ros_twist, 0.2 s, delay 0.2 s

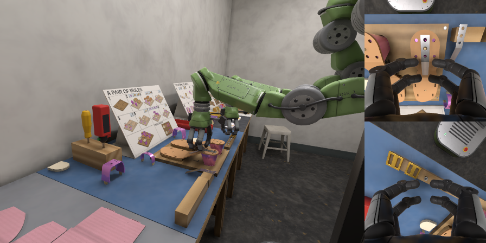R 438 -180 42, 0 0 -100, -51 86 0, 18, tips 19 -17 130, 18 17 131, -18 17 131, -18 -16 131. L 489 129 66, -2 0 -100, 3 100 0, 23, tips 19 19 130, 18 -20 131, -18 -14 130, -18 14 130. Base. Camera 286 757 347, 39 -88 -26, -91 -42 4

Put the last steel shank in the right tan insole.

right_twist: {linear: {x: 0.000, y: 0.000, z: 0.000}, angular: {x: 0.00, y: 0.00, z: 0.00}}
right_gripper: {position: 0.018}
right_thumb: {thumb_x: 0.000, thumb_y: 0.000, thumb_z: 0.000}
right_index: {index_x: 0.000, index_y: 0.000, index_z: 0.000}
right_middle: {middle_x: 0.000, middle_y: 0.000, middle_z: 0.000}
right_ring: {ring_x: 0.000, ring_y: 0.000, ring_z: 0.000}
left_twist: {linear: {x: -0.034, y: 0.168, z: 0.013}, angular: {x: 0.00, y: -0.04, z: 0.05}}
left_gripper: {position: 0.049}
left_thumb: {thumb_x: 0.000, thumb_y: -0.002, thumb_z: -0.005}
left_index: {index_x: 0.000, index_y: 0.011, index_z: -0.013}
left_middle: {middle_x: 0.000, middle_y: 0.000, middle_z: 0.000}
left_ring: {ring_x: 0.000, ring_y: 0.000, ring_z: 0.000}
cmd_vel: {linear: {x: 0.000, y: 0.000}, angular: {z: 0.00}}
